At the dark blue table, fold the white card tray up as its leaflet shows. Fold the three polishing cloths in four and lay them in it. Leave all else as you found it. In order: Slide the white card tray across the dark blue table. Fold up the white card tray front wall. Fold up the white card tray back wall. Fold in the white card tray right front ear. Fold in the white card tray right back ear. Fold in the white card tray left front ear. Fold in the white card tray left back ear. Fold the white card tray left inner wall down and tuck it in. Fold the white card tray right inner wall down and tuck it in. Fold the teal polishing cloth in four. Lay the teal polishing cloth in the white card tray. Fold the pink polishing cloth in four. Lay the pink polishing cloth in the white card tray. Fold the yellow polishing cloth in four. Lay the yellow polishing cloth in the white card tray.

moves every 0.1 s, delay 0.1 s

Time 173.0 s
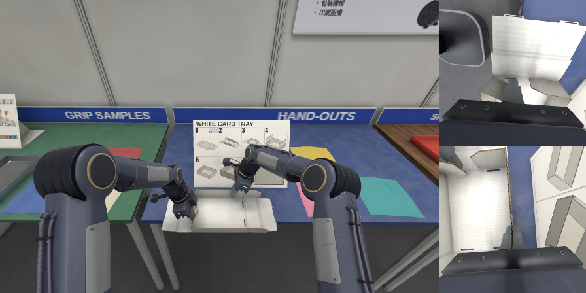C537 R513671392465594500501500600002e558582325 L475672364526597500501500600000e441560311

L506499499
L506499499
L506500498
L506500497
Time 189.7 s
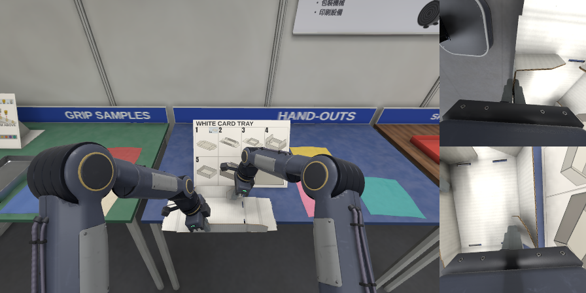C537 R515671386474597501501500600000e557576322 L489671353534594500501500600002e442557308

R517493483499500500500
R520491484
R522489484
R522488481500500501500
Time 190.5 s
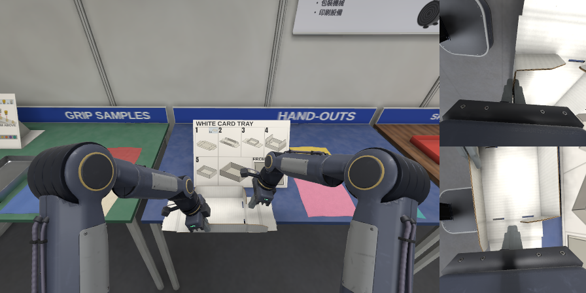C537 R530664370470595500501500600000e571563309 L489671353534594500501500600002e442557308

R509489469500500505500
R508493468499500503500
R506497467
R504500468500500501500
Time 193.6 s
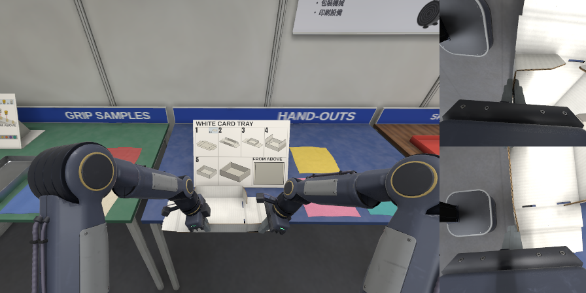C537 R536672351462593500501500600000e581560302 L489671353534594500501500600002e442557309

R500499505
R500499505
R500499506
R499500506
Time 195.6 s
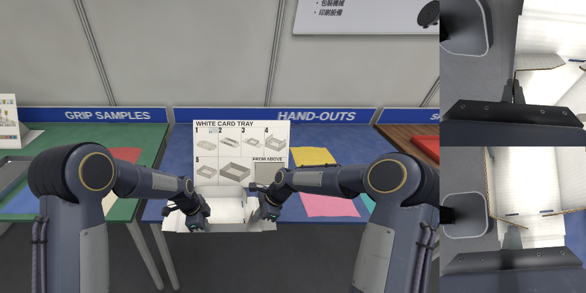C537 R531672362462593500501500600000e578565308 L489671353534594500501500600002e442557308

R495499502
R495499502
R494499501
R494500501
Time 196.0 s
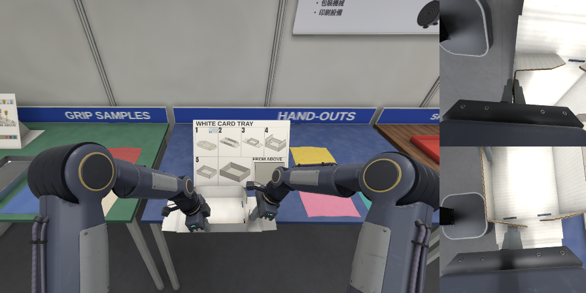C537 R529672363462593500501500600000e576565310 L489671353534594500501500600002e442557308

R494500501
R494499501
R494499501
R494499500
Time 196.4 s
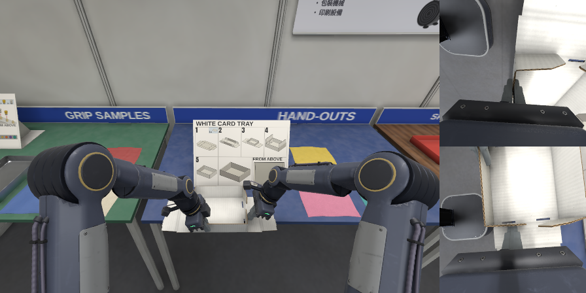C537 R527672364462593500501500600000e575566310 L489671353534594500501500600002e442557308

R494499500
R494499500
R494499500
R494499500
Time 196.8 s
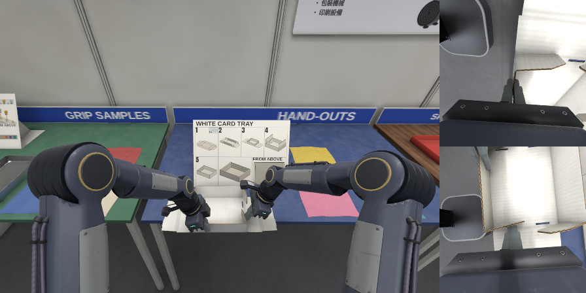C537 R525672364462593500501500600000e574566311 L489671353534594500501500600002e442557308

R494499499
R494500499
R494500498
R494499498
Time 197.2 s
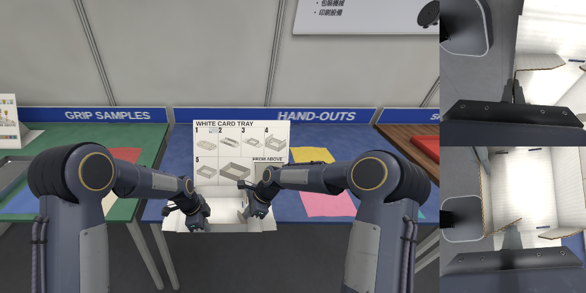C537 R522672365462593500501500600000e572566312 L489671353534594500501500600002e442557308

R494499498
R494499498
R494500497
R494500497
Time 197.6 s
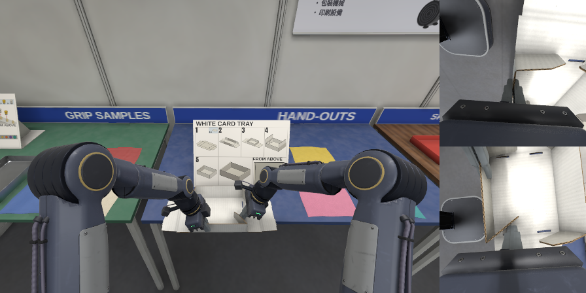C537 R520672364462593500501500600000e571566312 L489671353534594500501500600002e442557308

R495499497
R495499496
R495499496
R495499496
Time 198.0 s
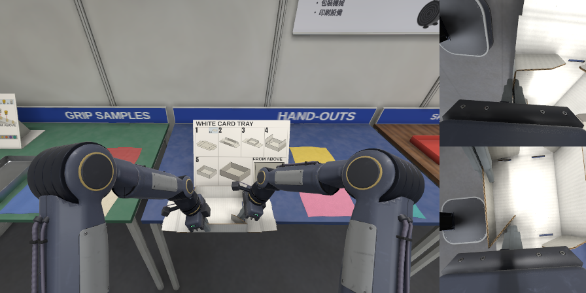C537 R518672363462593500501500600000e570565312 L489671353534594500501500600002e442557308

R495499495
R495499495
R495500495
R496500495
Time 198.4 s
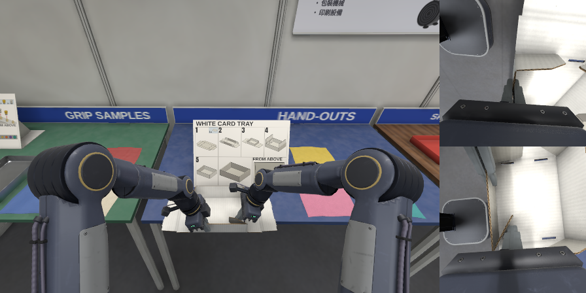C537 R516672361462593500501500600000e569565312 L489671353534594500501500600002e442557308

R496499495
R496499495
R496499494
R497500494
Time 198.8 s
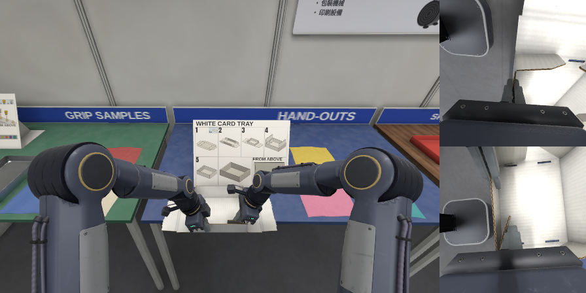C537 R514672360462593500501500600000e568564312 L489671353534594500501500600002e442557308

hold
R499499498
hold
hold
R505498505500499499500
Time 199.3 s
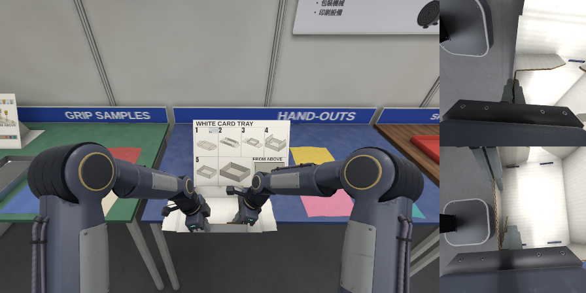C537 R513672358462593500501500600000e568563311 L489671353534594500501500600002e442557308

R511496511
R515494512
R517493511
R519491509
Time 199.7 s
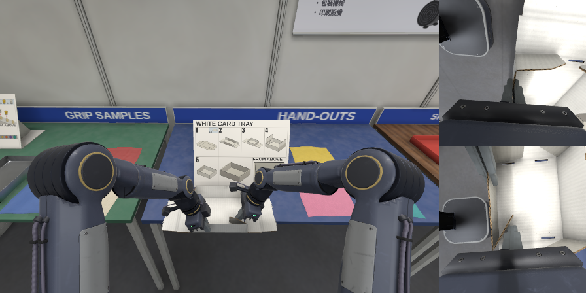C537 R517671362463593500501500600000e569564311 L489671353534594500501500600002e442557308

R522490506
R524487504e509495492
R525486502
R525484499
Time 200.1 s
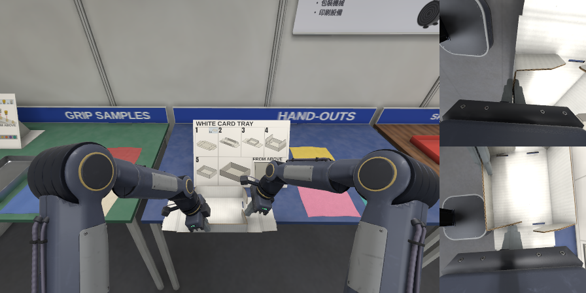C537 R526667365463593500501500600000e573563309 L489671353534594500501500600002e441557308

R523484496500501500500
R518488496499504501500
R513493496498507502500
R508498496496510503500
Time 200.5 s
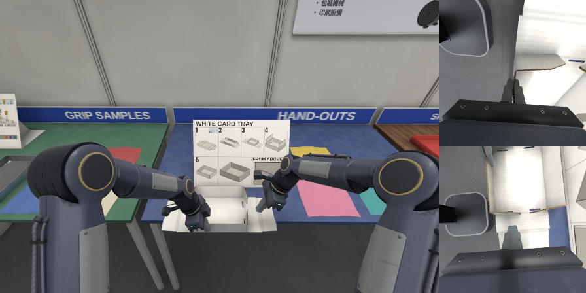C537 R536660365462593501503501600000e578560304 L489671353534594500501500600002e441557309

R506500497496512503500
R506501497496512503500
R506500496496512503500
R506500496496513503500
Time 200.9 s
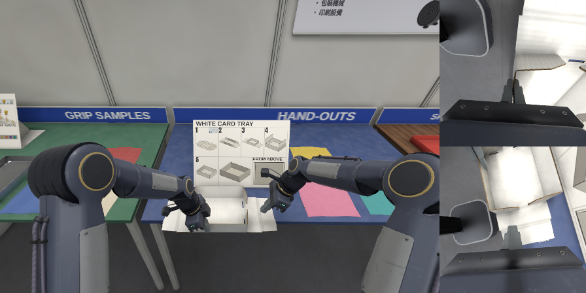C537 R539660364458591502519507598000e580560302 L489671353534594500501500600002e441557308

R505500497496513503500
R506501497496513503500
R507501496496513504500
R507500496495514504500
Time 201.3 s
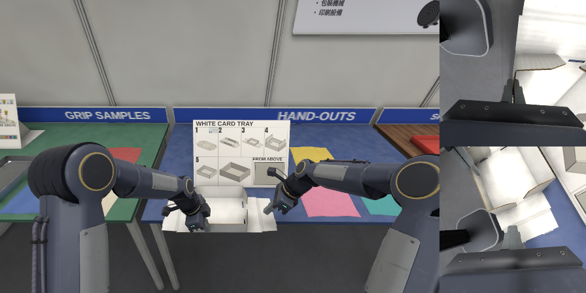C537 R542661362455589505537514592000e582559300 L489671353534594500501500600002e441557308

R507500496495514504500
R507501497495514503500
R506501497496513503500
R506500496496513504500
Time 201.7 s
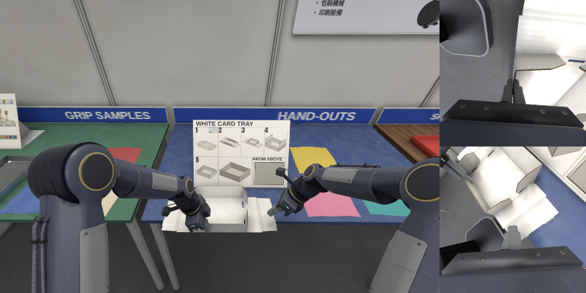C537 R545661361451587508554523581000e584559298 L489671353534594500501500600002e441557309

R507500496495514504500
R507500497495514503500
R506501497496514503500
R507501496496514504500
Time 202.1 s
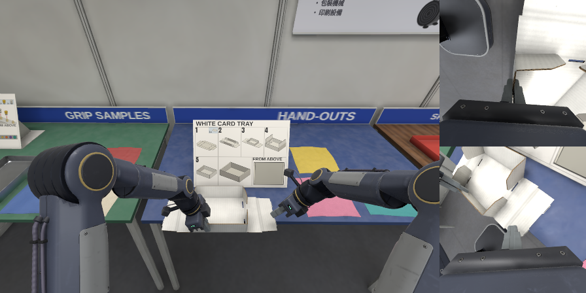C537 R548662360449585513568531566000e586558296 L489671353534594500501500600002e441557309

R507501496496513504500
R507500497495513503500
R507500497495513503500
R506500497496513503500
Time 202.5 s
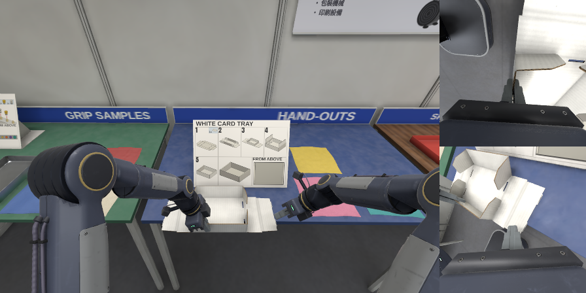C537 R551662359447583518578539549000e588557294 L489671353534594500501500600002e441557309

R506501497496512503500
R506501497496512503500
R506501497497512503500
R506501497497511503500
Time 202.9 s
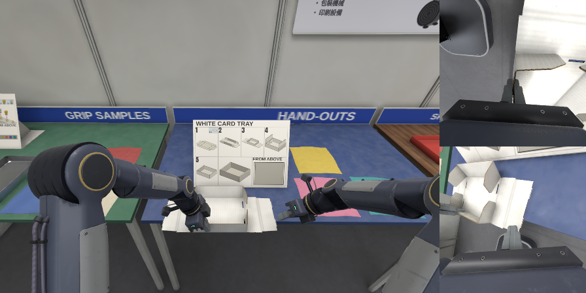C537 R554663358447582522584545531000e589557292 L489671353534594500501500600002e441557309

R506503497496510503500
R503511499497506504500
R501521501497502505500
R501526502498499505500
